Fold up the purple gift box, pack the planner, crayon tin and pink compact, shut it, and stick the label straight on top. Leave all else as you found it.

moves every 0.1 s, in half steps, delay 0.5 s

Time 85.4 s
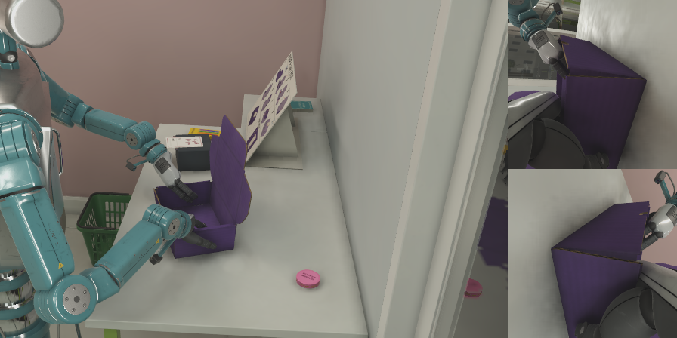C528 R485725570573566518472505596005t516537623i521557624m505557625e421698479 L467724625565575516467509594006t516461623i521440625m504440625e368683676

R502524503495496494500 L502532499517500500500
R502524503496496495500 L500532500513500498500
hold
hold
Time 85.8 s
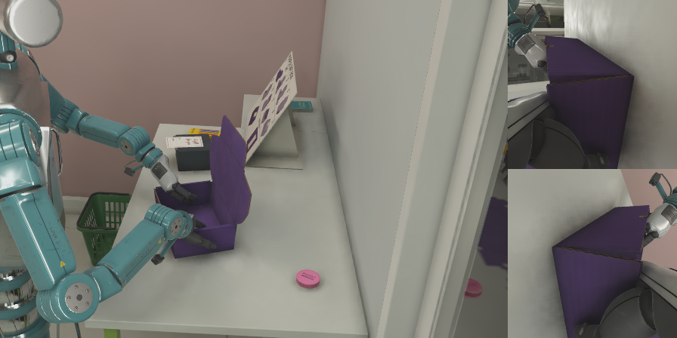C528 R485725570573566520469506595005t516536623i521555623m505555624e423697479 L467725625571566525468499595005t515461623i521442624m504442625e365687673

R504524502
hold
R504518502506498501500 L500524503499500498500
R504512502509498506500 L501516504490500500500
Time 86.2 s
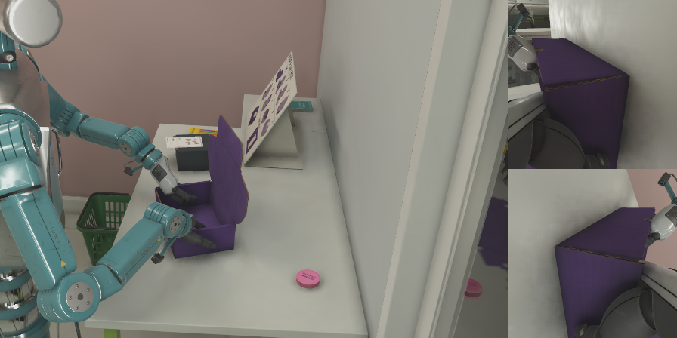C528 R485725570574565518468510594005t515536623i521556623m505555624e423697480 L467725624570565530467491594005t515462623i521442624m504443625e367689671

R506506501510498510500 L501510504487500502500
R506500501511498512500t502516495 L502504503487500502500
Rt502515495 L502504503491500502500
R502500503504498502500
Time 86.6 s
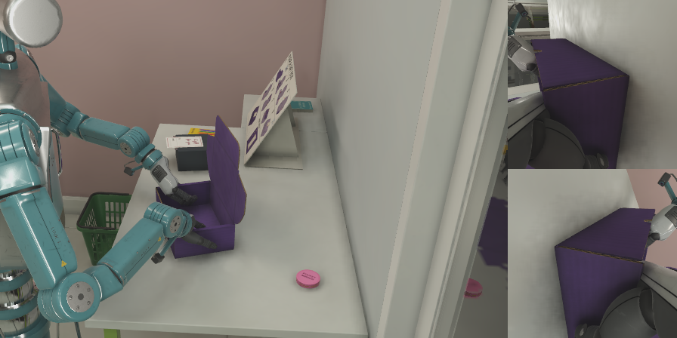C528 R485725570573565518468510594005t515536623i521555623m505555624e423697480 L467725624570565530467491594005t515462623i521442624m504443625e367689670

hold
hold
R498502501
Rt501507498i500497499m500497499 Lt501493498i500504499m500503499
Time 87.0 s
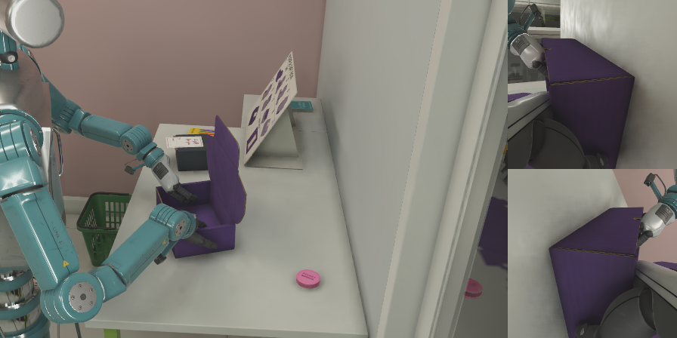C528 R486725570568570522468501595005t515537623i521556623m505556624e424696478 L467725625568569525467499594005t514462623i521442624m504442625e367687672

Rt500499500i500499500m500499500 Lt499500500i500501500m500501500
Ri500501500m500501500 Lt500501500i500499500m500499500
Rt500499500i500502500m500502500 Lt500502500i500498500m500498500
Rt500499500i500503500m500503500 Lt500502500i500497500m500497500
Rt500499500
Ri500501500 Lt501501500
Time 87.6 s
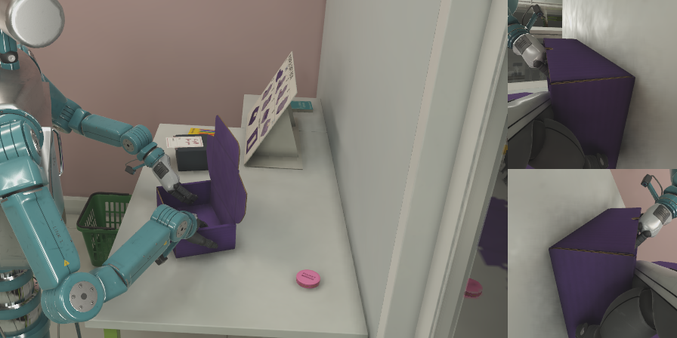C528 R486725570568570523467500595005t515536623i521557624m505557625e425695477 L467725625568569524467499594005t515462623i521442624m504442625e367687673

Ri500499500 Lt501501500i500501500m500498500
R501498502504500505500t501495500i500504500m500507500 L500500500494500502500t501507501i500495501m500494500
R502492503509500516500t501493501i500507501m500508500 L502494499482500506500t500509501i500494501m500493500
R498476501510500520500t501493501i500508501m500507500 L498476497480502507500t500508501i500493501
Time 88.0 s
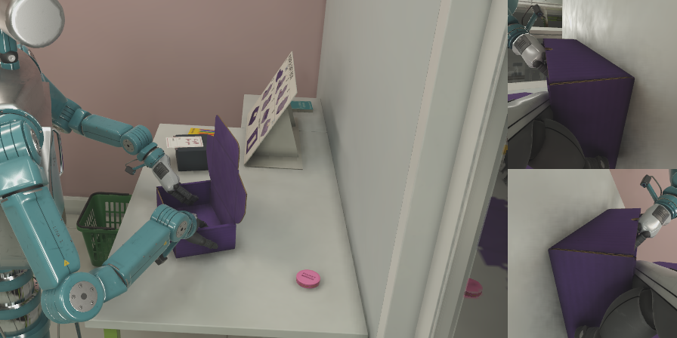C528 R486725570568570524467500594010t514534623i521559624m505559625e425695477 L467725625568569524467500594011t514465623i521439624m504439625e367687673

R489456496505500516500t500495501m500504500 L491454494488502507500
R476432491500498510500i500503501e511488492 L477432490494500509500
R464410489497498510500 L466410488497500510500
R463412491 L459412499494498509500
R466434495 L458432521493490510500
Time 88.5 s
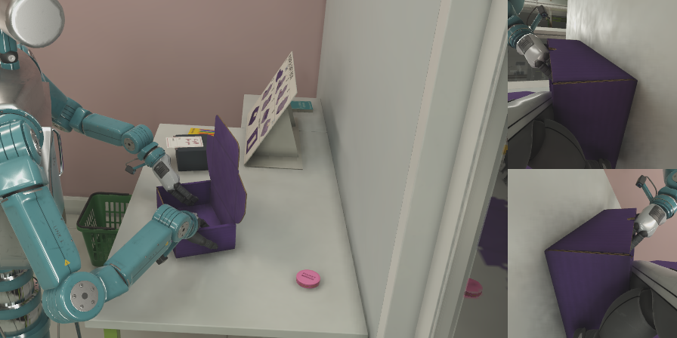C528 R486724571563573526467494594021t515529624i521564624m505566625e427694477 L467725624565573518467506594023t515472624i521434625m504433625e368684675

R459458499 L451458547491484512500t500501500
R442470496 L432476569490480513500
R439486486 L416486578488480514500
R452502473 L411496578488480514500
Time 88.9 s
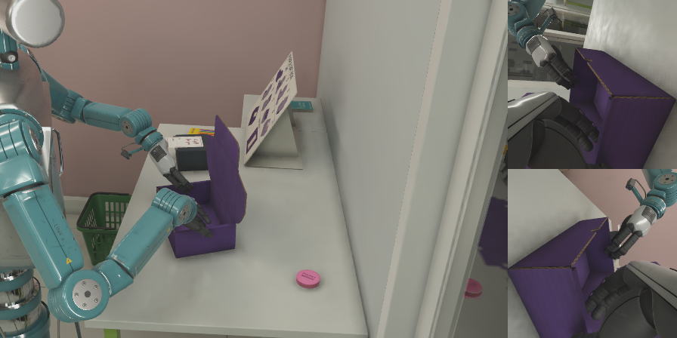C528 R481711569557578527467491594028t515525625i521568625m505569625e429692475 L462711622561577515467508594028t515474624i521432626m504431625e368681678

R474510475 L412502576490480513500
R489506486 L414506572491482512500
R498502497 L412506569491482514500
R500500500498500501500 L406504571491482514500
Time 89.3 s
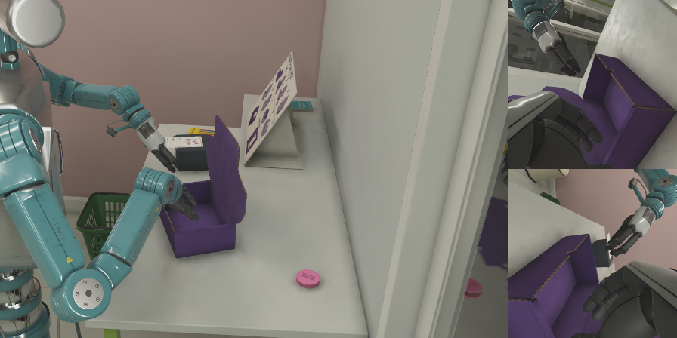C528 R471700568556578527467491594028t515525625i521568626m505569625e429691473 L451701631553583516457511590028t515475624i521432626m504431625e358670687

L401498572488480514500
R500500500 L399496569488478514500
L399496566489480516500e496392455
L397494563489480516500e516402455
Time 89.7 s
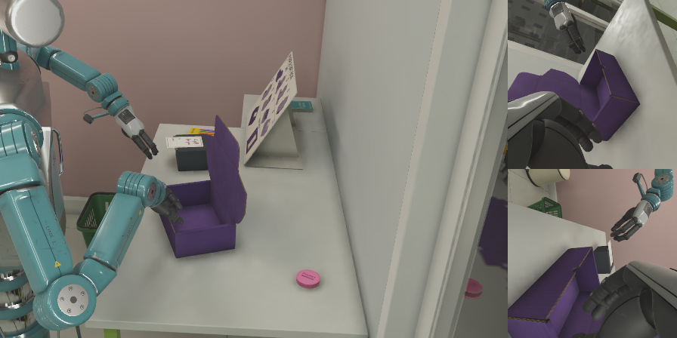C528 R464701564556578527467491594028t515525625i521568626m505569625e424690467 L432701647543589516444513582029t515475624i521432626m504431625e340638695

L395492560489480516500e524418459
L395490557490480513500e522440466
L402492549491482512500
L421496537493486510500
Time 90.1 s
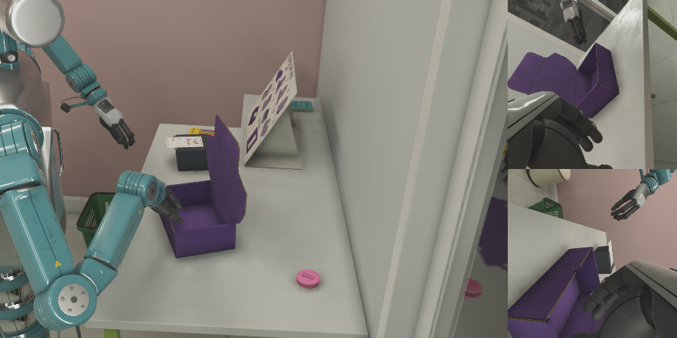C528 R464701564556579526467491594028t515525625i521568626m505569625e425690468 L411701662532594513431513571029t515475624i521432626m504431625e335606688

L446498525496492508500
L476500511498496504500
L494500502
hold
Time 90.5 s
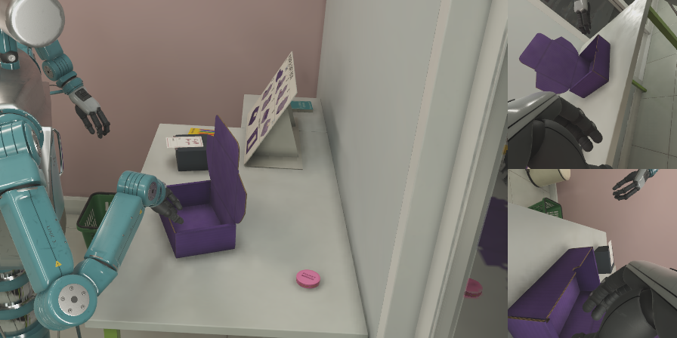C528 R464701564556579526467491594028t515525625i521568626m505569625e425690468 L388700675521597510420511560029t515475624i521432626m504431625e338588680

hold
hold
hold
hold
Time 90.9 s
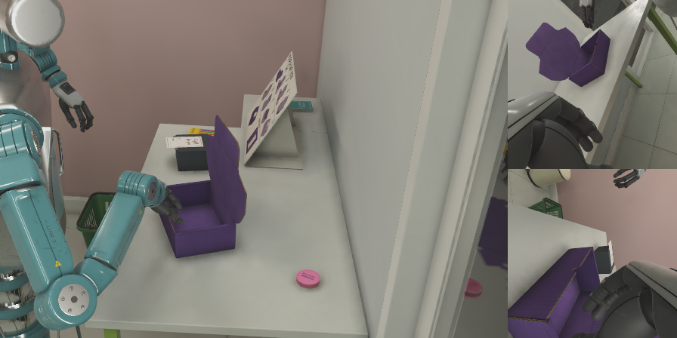C528 R464701564556579526467492594028t515525625i521568626m505569625e425690468 L376699680515599508416509553029t515475624i521432626m504431625e340585677

R499502498
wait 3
B500502499
B500506496
B500513491
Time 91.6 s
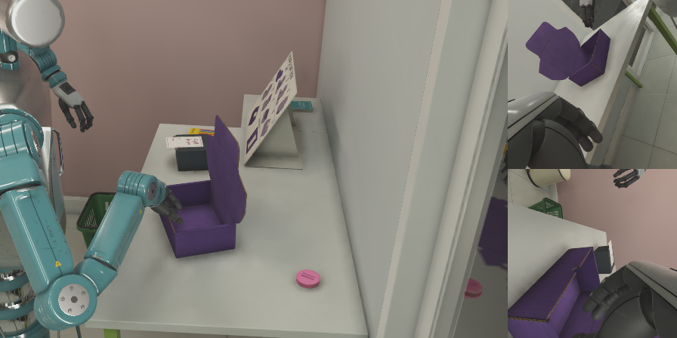C528 R464701564556579526467492594028t515525625i521568626m505569625e425690467 L376699680515599508416508553029t515475624i521432626m504431625e340585677

R501500502 B500521485
B500528480
B500535476
B501541472
B501547467
